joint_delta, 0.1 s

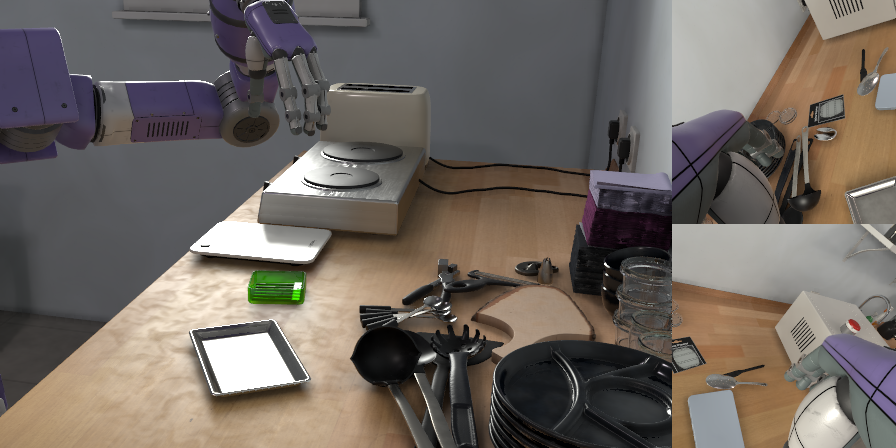R joints 156 4 -72 72 -94 108 -112, 456 72 1351, 1 0 -100, 100 0 1, 96, tips 15 -12 123, 21 106 124, 4 106 125, -13 107 122. L joints 57 81 24 113 89 -109 21, 368 418 1210, 0 0 -100, -100 0 0, 96, tips 15 12 123, 21 -106 124, 4 -106 125, -13 -107 122. Torso joints 425. Camera 1218 -45 1394, -80 52 -32, 54 84 2

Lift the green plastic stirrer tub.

R470503488499501487496500 L457427523527440466489500 T524
